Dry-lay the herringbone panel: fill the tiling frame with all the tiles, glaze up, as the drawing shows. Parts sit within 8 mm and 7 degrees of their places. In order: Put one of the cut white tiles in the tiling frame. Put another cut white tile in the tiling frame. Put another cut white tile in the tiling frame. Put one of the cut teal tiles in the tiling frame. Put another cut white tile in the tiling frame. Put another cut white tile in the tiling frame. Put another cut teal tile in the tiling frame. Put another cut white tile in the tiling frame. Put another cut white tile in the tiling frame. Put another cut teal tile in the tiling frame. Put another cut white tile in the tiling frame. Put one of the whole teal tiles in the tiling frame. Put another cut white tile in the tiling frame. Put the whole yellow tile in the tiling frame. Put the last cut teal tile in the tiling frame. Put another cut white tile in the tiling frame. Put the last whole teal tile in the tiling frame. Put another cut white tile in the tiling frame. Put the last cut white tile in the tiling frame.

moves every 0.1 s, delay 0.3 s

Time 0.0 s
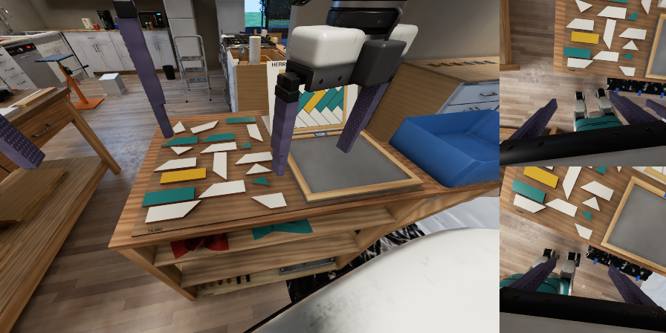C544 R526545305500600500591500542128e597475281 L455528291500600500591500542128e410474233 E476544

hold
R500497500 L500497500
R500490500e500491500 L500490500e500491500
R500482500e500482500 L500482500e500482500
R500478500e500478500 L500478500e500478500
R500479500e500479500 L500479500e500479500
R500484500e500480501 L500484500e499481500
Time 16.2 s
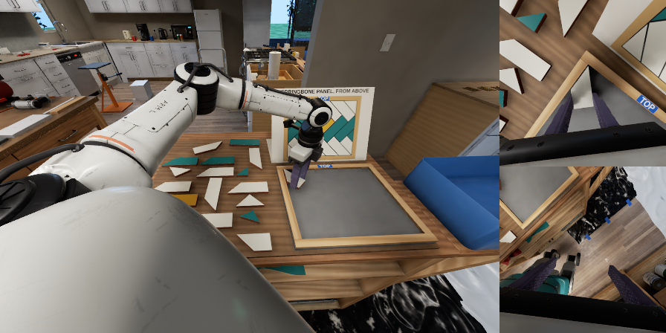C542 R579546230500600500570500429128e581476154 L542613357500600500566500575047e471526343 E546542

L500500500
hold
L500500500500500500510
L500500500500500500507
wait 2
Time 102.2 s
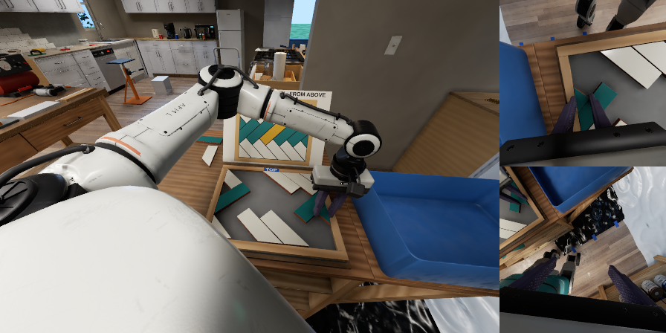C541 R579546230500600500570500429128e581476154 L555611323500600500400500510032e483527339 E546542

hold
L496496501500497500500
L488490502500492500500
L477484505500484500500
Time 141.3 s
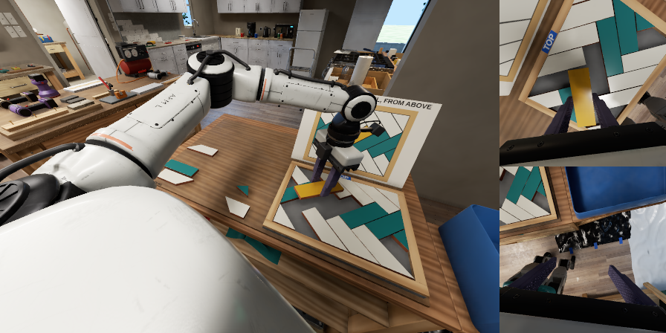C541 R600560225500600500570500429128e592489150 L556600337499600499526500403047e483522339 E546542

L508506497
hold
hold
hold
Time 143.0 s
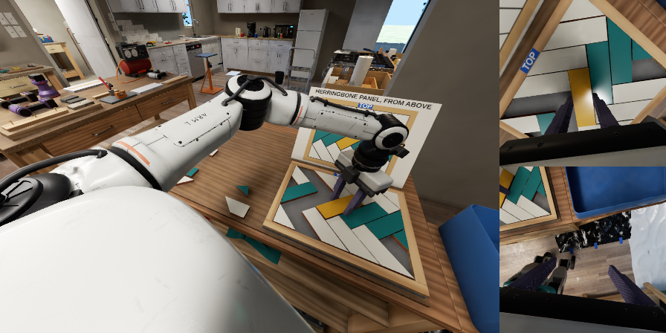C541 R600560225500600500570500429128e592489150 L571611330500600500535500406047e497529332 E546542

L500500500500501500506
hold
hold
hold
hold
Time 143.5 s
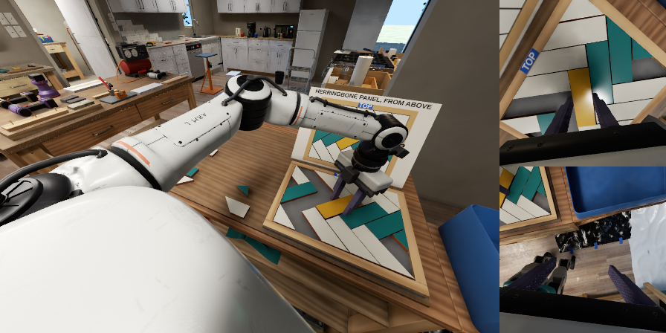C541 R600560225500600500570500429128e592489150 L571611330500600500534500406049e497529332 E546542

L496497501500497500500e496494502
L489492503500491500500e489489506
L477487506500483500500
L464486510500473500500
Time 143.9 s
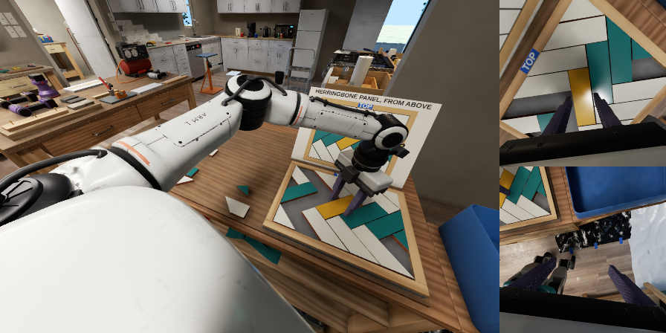C541 R600560225500600500570500429128e592489150 L571611330500600500534500406053e497529332 E546542

L453487514500465500490
L446489516499460500500e448486518
L442492516499457501500e446487514
L441495516499456501500e444491510
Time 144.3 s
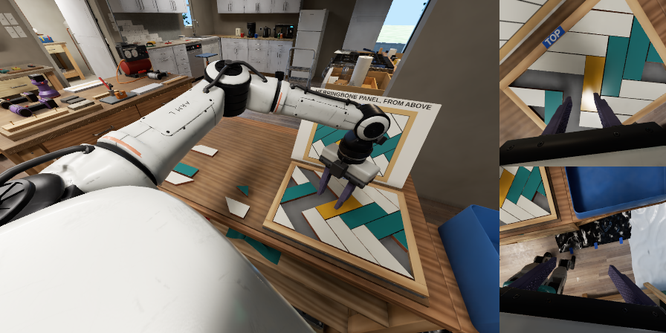C541 R600560225500600500570500429128e592489150 L559606334501600501562500421053e487524337 E546542

L441498517499456501500
L440500517499456501500
L441503517500457501500
L443508516500458501500
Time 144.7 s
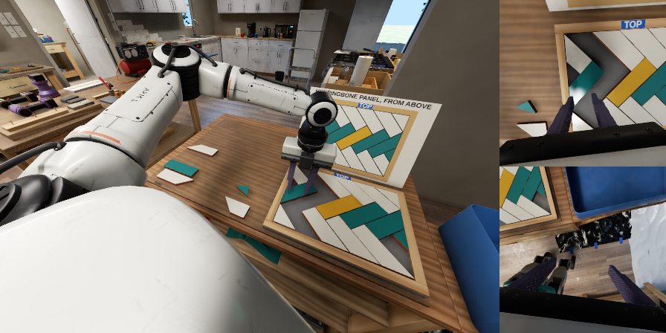C541 R600560225500600500570500429128e592489150 L534602340501600500597499474043e463519344 E546542

L447514515499460501500e451510492
L453519513499465501500
L464518510500473501500
L475515507500482501500
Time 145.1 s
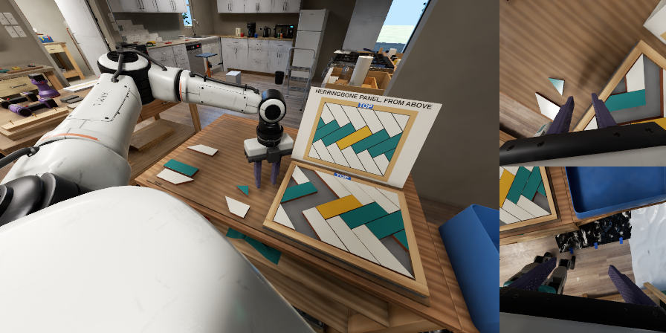C541 R600560225500600500570500429128e592489150 L509604347501600500593499537043e438521343 E546542

L487509504500490501500
hold
L499501500501499500500
L500500500
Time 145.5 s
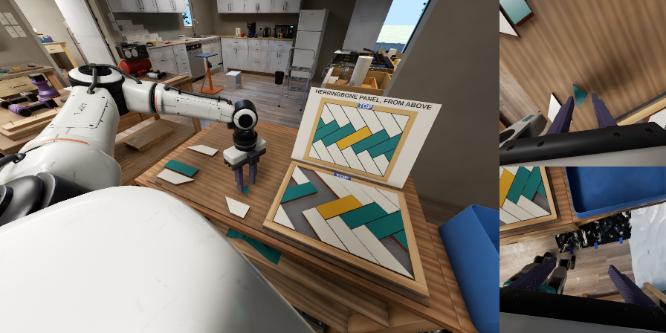C541 R600560225500600500570500429128e592489150 L495612351500600500574500568043e423527339 E546542

hold
L501501501
L500504501
L500506500
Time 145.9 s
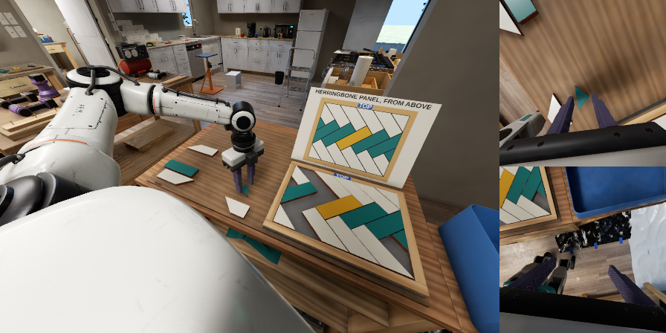C541 R600560225500600500570500429128e592489150 L494612351500600500572500569043e422527339 E546542

L500507500
L500505500500500500460
L500502500500500500460
L500500500500500500460
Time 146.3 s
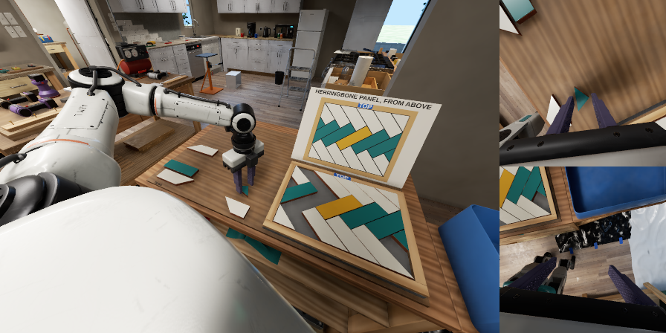C541 R600560225500600500570500429128e592489150 L494614351500600500572500569043e422527339 E546542

L500500500
L500500500500500500462
hold
L500495500
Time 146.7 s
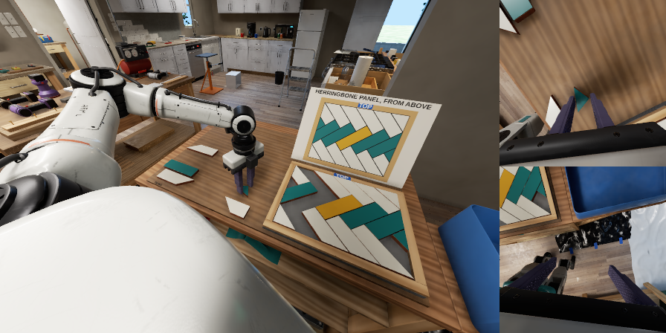C541 R600560225500600500570500429128e592489150 L494615351500600500572500569032e423528339 E546542

L500487500
L504480500500503500500
L510477500500508500500
L520478502500515500500
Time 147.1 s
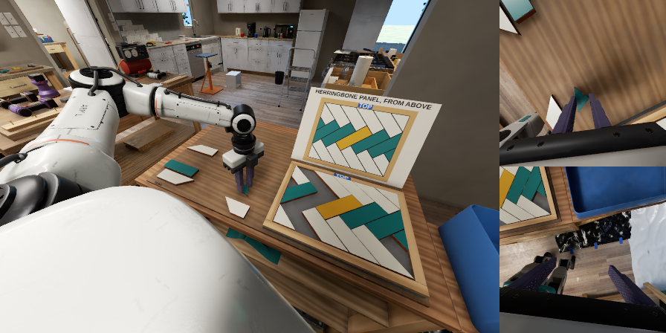C542 R600560225500600500570500429128e592489150 L494614351500600500572500569031e422528339 E546542

L532482503500524500500e532485509
L541489503500532501500e541483510
L547494503500536500500
L549499503500538500500
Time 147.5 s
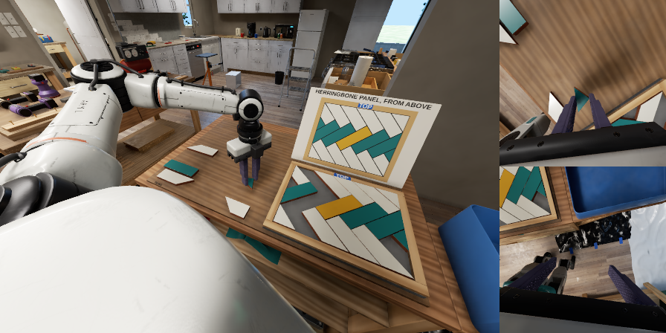C541 R600560225500600500570500429128e592489150 L503604352500600500586500551031e429523341 E546542

L549504504500538499500
L546509504500536499500
L540511503500532499500
L531510502501525499500e532504498
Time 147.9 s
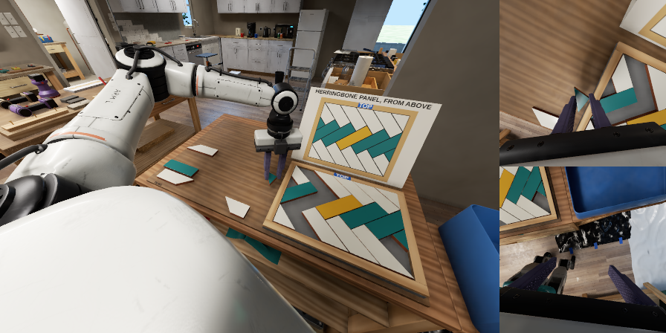C541 R600560225500600500570500429128e592489150 L521602353499600500600501505031e445520344 E546542

L521508502501516499500
L512504502501509499500
L504502501500504500500
hold
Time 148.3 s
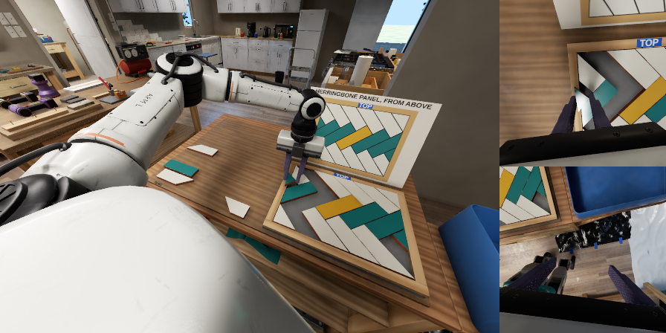C542 R600560225500600500570500429128e592489150 L537606355500600500593500463031e463522344 E546542

hold
hold
hold
hold
hold
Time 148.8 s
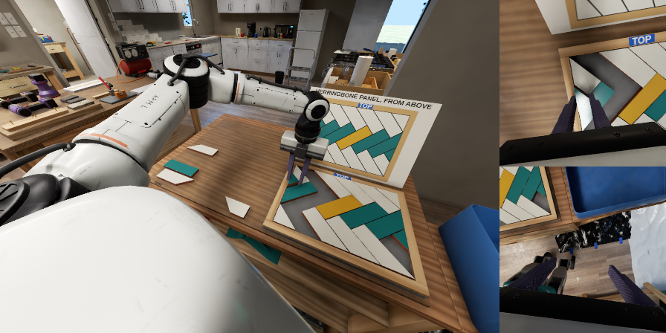C541 R600560225500600500570500429128e592489150 L538607355500600500591500458031e466523344 E546542

hold
L499502501
L499504501
L499506501
L500507500
L500507500
L500505499
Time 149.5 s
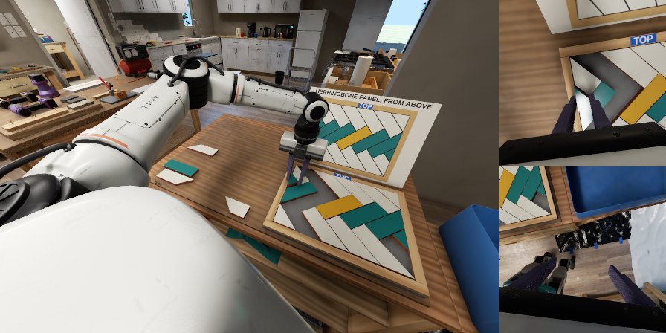C541 R600560225500600500570500429128e592489150 L538608355500600500591500458031e466523344 E546542

hold
hold
hold
L500500500500500500510
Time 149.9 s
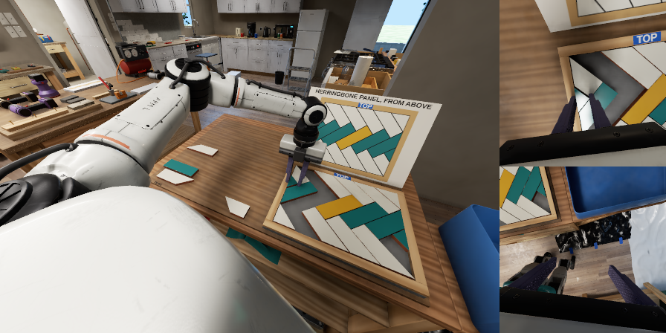C541 R600560225500600500570500429128e592489150 L538611355500600500591500458031e466525344 E546542

L500500500500500500507
hold
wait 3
L497496503500498500500
L490490507500495500500
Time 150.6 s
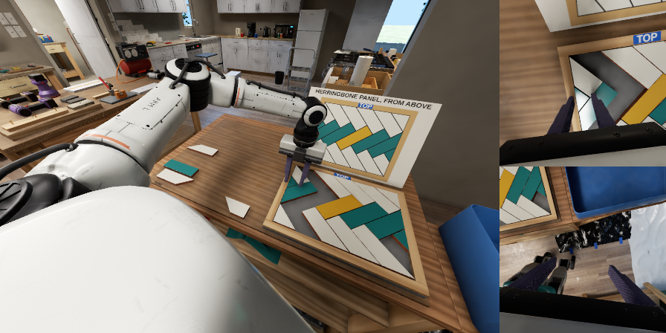C541 R600560225500600500570500429128e592489150 L538611355500600500591500458041e466525344 E546542

L479486513500490500500
L466484520500484500500
L456485526500479500520e460493501
L450488530500476500500e458495499
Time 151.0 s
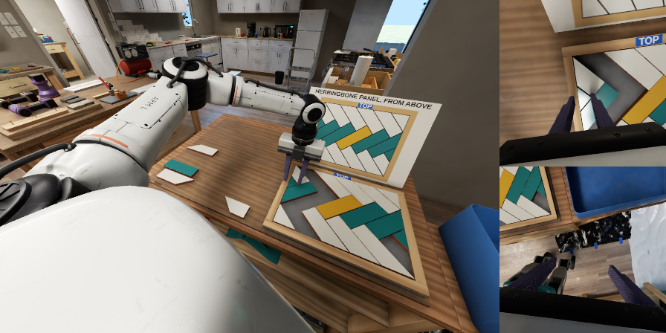C541 R600560225500600500570500429128e592489150 L536609357500600500592500461038e464524344 E546542

L447492532500475500500e457500497
L445495532500474500500e459503495
L445497533500474500500
L446499533500475501500
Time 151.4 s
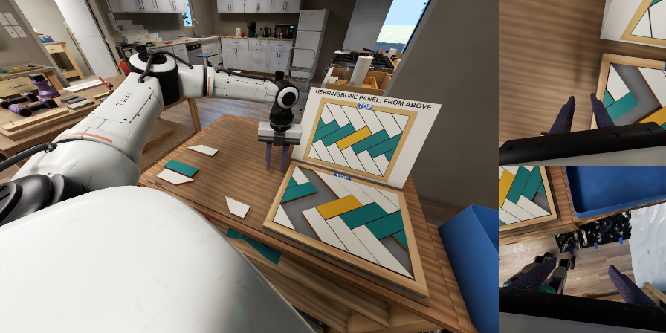C541 R600560225500600500570500429128e592489150 L518603367500600500599500489038e448522345 E546542

L446500533500475501500
L446501532500474501500
L446500532500474501500e479504492
L446500533500474501500e485503494
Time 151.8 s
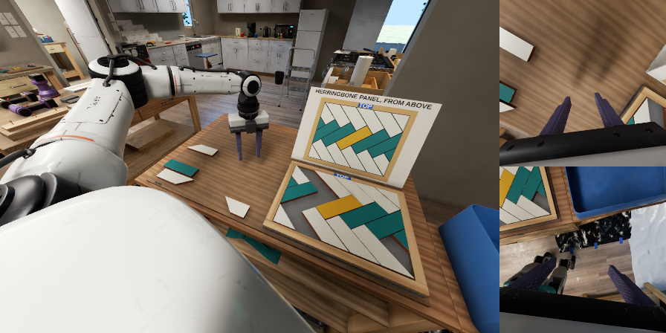C541 R600560225500600500570500429128e592489150 L495601381501600500596499528058e431524342 E546542

L446503533500475500500e489502495
L447509532500475500500
L452515529501477501500
L458521526501480501500
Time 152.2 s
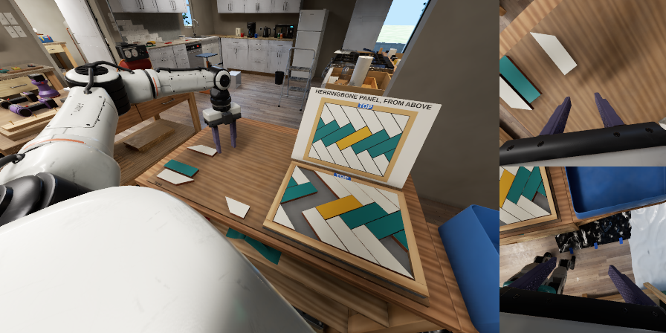C541 R600560225500600500570500429128e592489150 L471601395500600499578500563058e422527339 E546542

L467521521501484501500
L478517514501489501500
L488510508501495500500
L495504503501498500500
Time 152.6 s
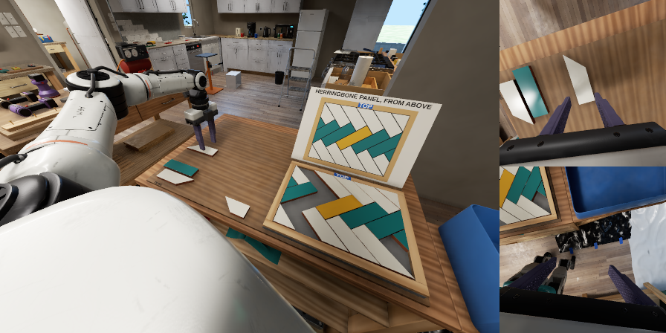C541 R600560225500600500570500429128e592489150 L449607407501600499552500585058e421529339 E546542

hold
L501500500
hold
L501501500
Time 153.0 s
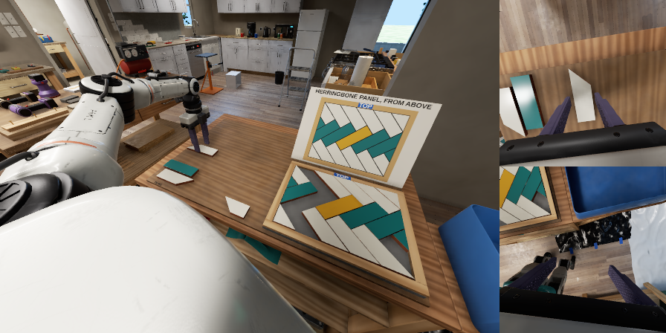C541 R600560225500600500570500429128e592489150 L443612411501600500542500591058e424531340 E546542

L501504500
L501506500
L501506500
L501505501500501500460
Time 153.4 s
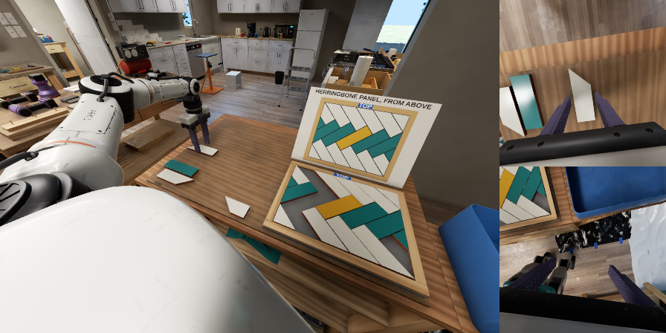C541 R600560225500600500570500429128e592489150 L443612411500600500542499591058e423531340 E546542

L500503500500501500460
L500501500500500500460
hold
hold
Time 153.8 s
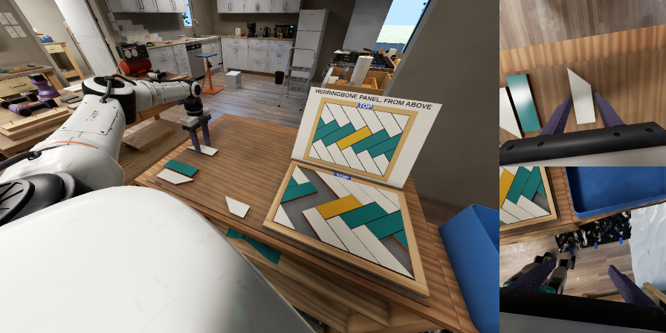C541 R600560225500600500570500429128e592489150 L443615411500600500543500590058e424532340 E546542

L500500500500500500460
L500500500500500500490
L500500500500500500490
L500494500500500500490
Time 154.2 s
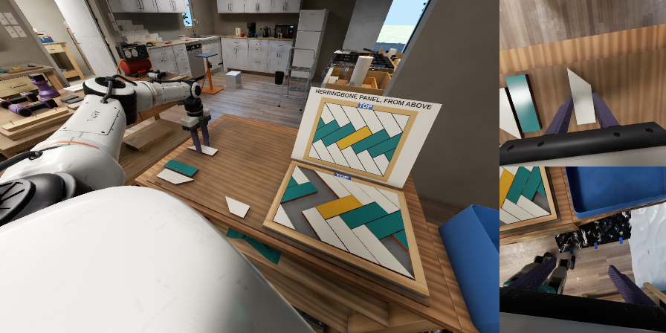C541 R600560225500600500570500429128e592489150 L443615411500600500543500590047e424532340 E546542

L500483500
L504475498500501500500
L511471495500502500500
L523473490500504500500
L537479485499507500500e502490500
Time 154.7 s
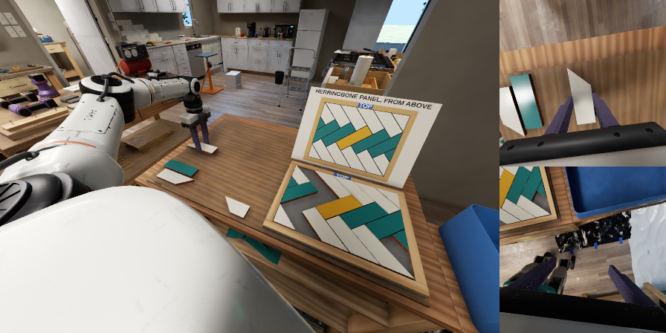C542 R600560225500600500570500429128e592489150 L443610411500600500543500590047e424531340 E546542

L548485480499509500500e506489501
L555491477500511500500e510490503
L557495475500511500500
L558497475499511499500
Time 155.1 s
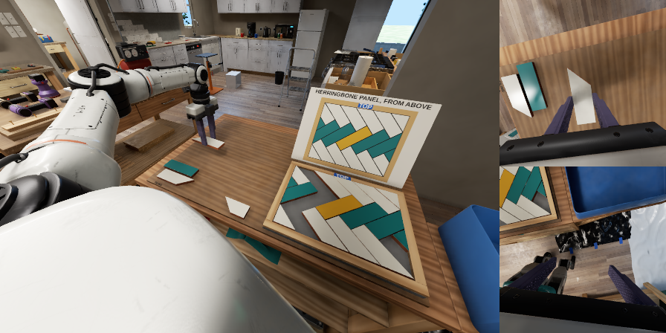C541 R600560225500600500570500429128e592489150 L456601406500600500550500587047e422528339 E546542

L558499475499512499500
L559500475500512500500
L559500475500511500500e533493507
L559500475500511499500e536492506
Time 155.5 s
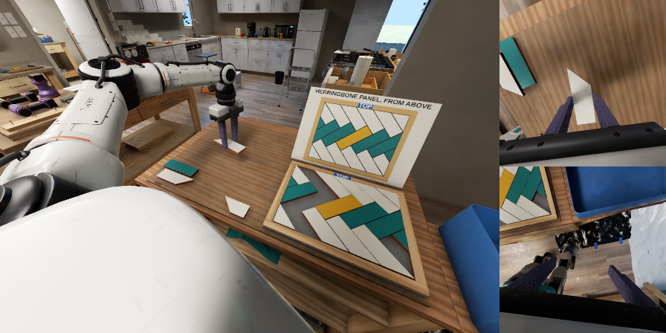C541 R600560225500600500570500429128e592489150 L480598396500600500564500577047e428524341 E546542

L558500475500512499500e538493504
L558499475500512499500
L558499475500511500500
L559499475500511500500
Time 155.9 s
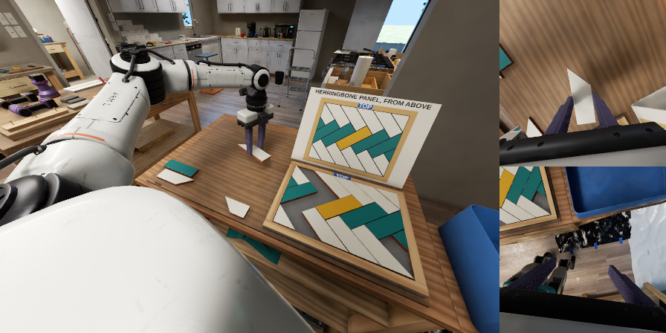C541 R600560225500600500570500429128e592489150 L506599385500600500576500565047e442522344 E546542

L558502476500511499500
L557506476500511499500e550504491
L552512478500510499500e547505488
L546516480500509499500
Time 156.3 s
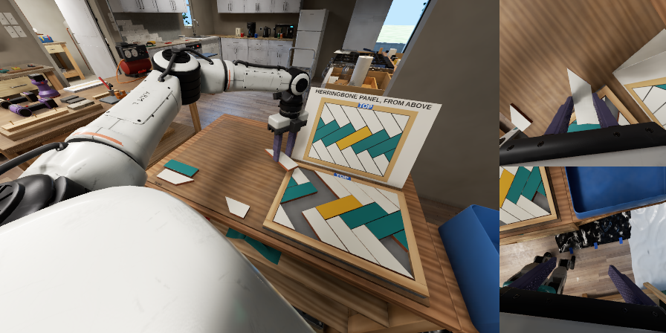C542 R600560225500600500570500429128e592489150 L532599375500600500586500551047e462521344 E546542

L536516485500507500500
L524513490500505500500
L513507495501503499500
L505503498
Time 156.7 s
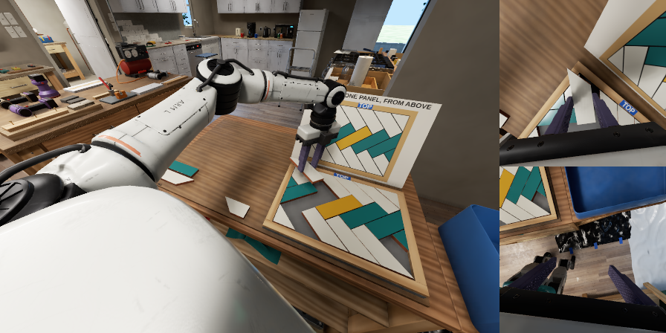C541 R600560225500600500570500429128e592489150 L553604366500600499593500537047e482524339 E546542

hold
hold
hold
L499501501
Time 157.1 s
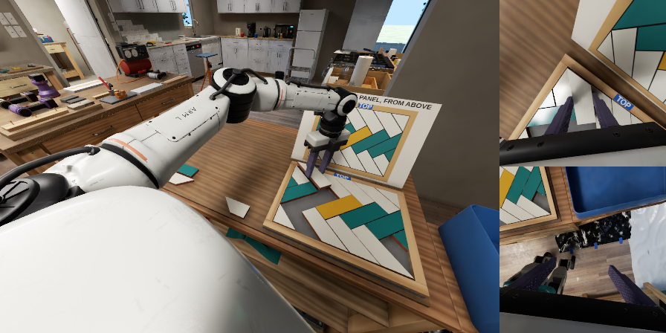C541 R600560225500600500570500429128e592489150 L559607363500600500594500534047e490527337 E546542

L499503501
L500506501
L500507501
L500506500
L500504499
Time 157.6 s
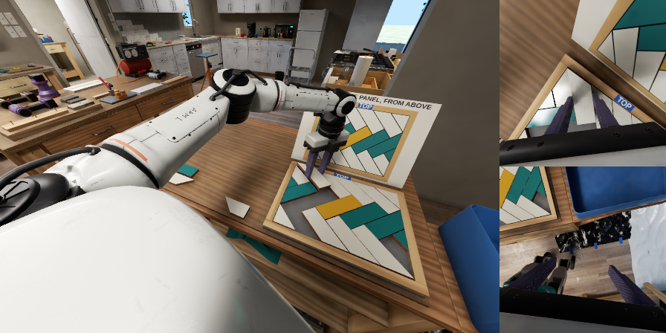C541 R600560225500600500570500429128e592489150 L559608364500600500594500534047e489528337 E546542

hold
hold
hold
L500500500499500500510
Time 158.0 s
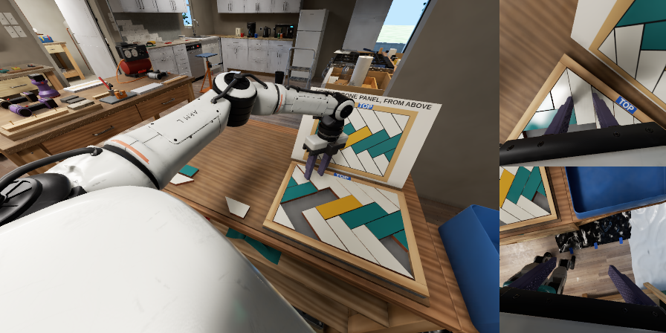C542 R600560225500600500570500429128e592489150 L559611364500600500594500534047e490529337 E546542

L500500500499500500506
L500500500500500500500
hold
L495496501500499500500
L487490502500498500500
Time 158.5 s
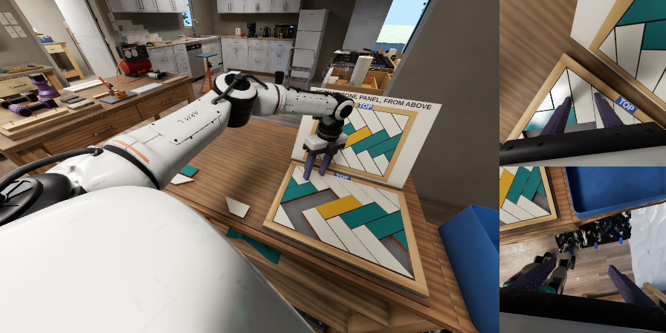C541 R600560225500600500570500429128e592489150 L559611364500600499594500534055e490530337 E546542

L474485503500496500500
L460483504500493500500e458481515
L448484506500490500462e447482515
L440487507499489500500e440487512
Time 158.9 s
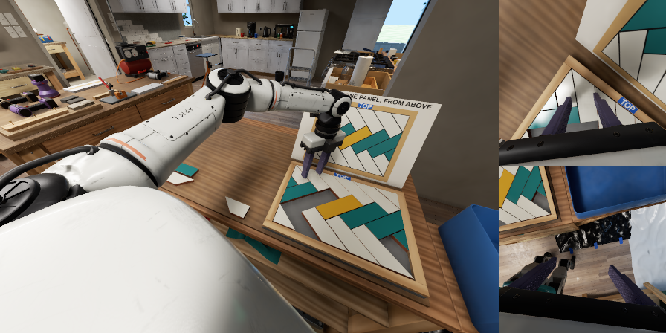C541 R600560225500600500570500429128e592489150 L555608364500600500593500536053e487528338 E546542

L435491507499489501500e438491507
L435494507499489501500
L435497507500488501500
L434499508500488501500
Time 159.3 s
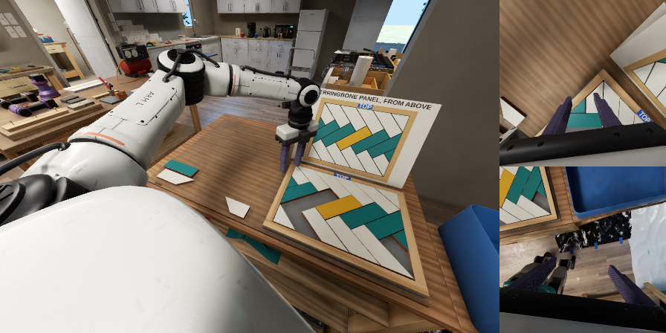C541 R600560225500600500570500429128e592489150 L532602367501600500587499549048e464521344 E546542

L434500508499489501500
L435500507499489501500
L435500507500488501500
L435500507500488501500
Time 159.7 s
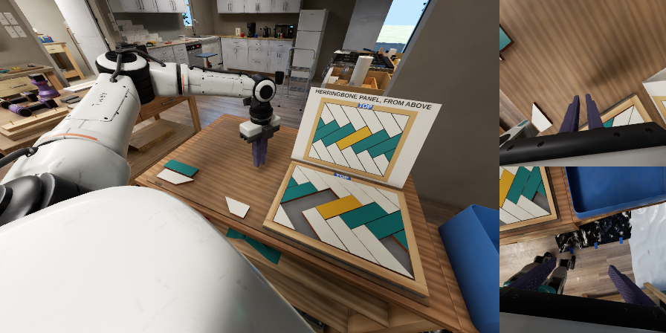C541 R600560225500600500570500429128e592489150 L503601370501600501577499564015e437521343 E546542

L435501507499489501500
L435500508500489501500
L436503508500489501500
L437508508500489501500
